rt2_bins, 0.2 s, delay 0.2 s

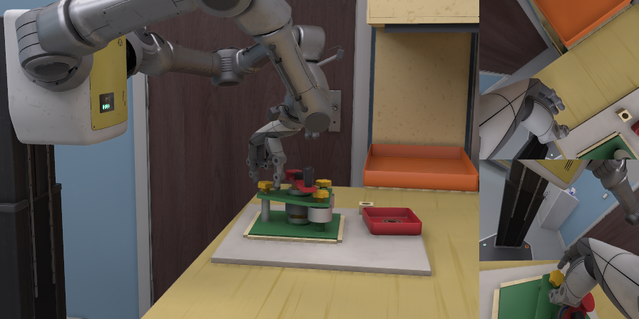R 477 -16 113, 0 2 -100, -75 66 2, 29, tips 13 19 134, 17 82 135, 6 47 80, -11 43 71. L 548 289 188, 0 -71 -71, 0 -71 71, 30, tips 15 -27 135, 26 -74 136, 7 -74 135, -11 -43 71. Base. Camera 676 -1395 411, -18 97 -18, 98 18 0

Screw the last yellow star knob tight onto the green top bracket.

0 129 128 128 128 127 215 184 128 128 128 128 128 128 128 128 128 128 128 128 128 128 128 128 128 128 180 128 128 128 128 128 128 128 128 128 128 128 128 128 128 128
